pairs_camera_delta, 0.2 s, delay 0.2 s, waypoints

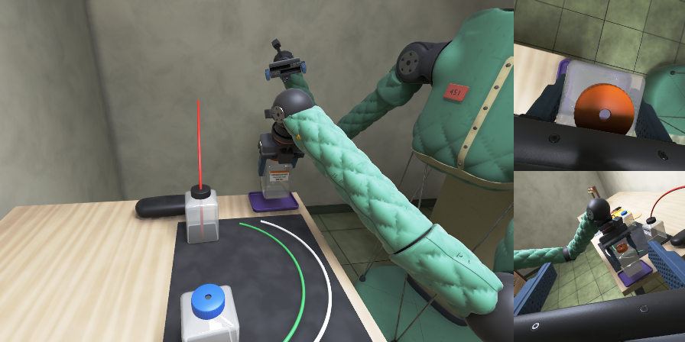R 98 -329 923, -6 51 -86, -98 14 15, 110. L 50 -2 753, -13 64 76, 98 -5 21, 70. Camera 420, 5 -90 -43

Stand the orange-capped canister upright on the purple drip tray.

R: position x=+0 y=+0 z=+0 rotation rx=+0.0 ry=+0.0 rz=+0.1 | L: position x=+0 y=+2 z=+1 rotation rx=+0.0 ry=-0.8 rz=-0.2 grip=-10
